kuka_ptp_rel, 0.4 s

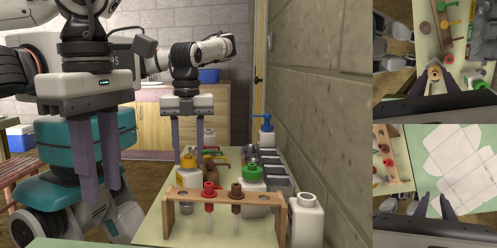R joints 108 69 -93 119 103 -99 51, 375 -307 184, 0 0 -100, 0 -100 0, 34. L joints 100 17 -96 110 -82 84 27, 357 14 113, 0 0 -100, 91 42 0, 46. Torso joints 326. Base. Camera 649 -574 359, -44 87 -23, 90 44 -3

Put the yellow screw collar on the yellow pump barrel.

R: PTP_REL {A1 0.08, A2 -0.01, A3 0.04, A4 -0.03, A5 0.08, A6 -0.08, A7 -0.01}
L: PTP_REL {A1 -1.27, A2 -0.03, A3 1.33, A4 -0.10, A5 -0.79, A6 1.42, A7 -50.82}
L: GRIP(37.7)
